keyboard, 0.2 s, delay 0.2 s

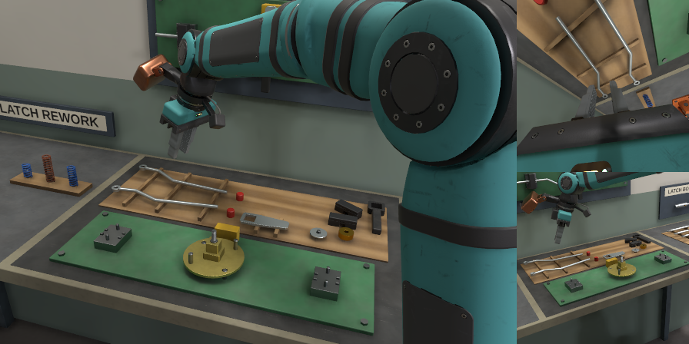R -152 371 831, -28 94 18, -56 -1 -83, 26. Camera 480, 2 45 89, 100 -5 0

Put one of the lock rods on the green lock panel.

> a2 f7 w2 e1
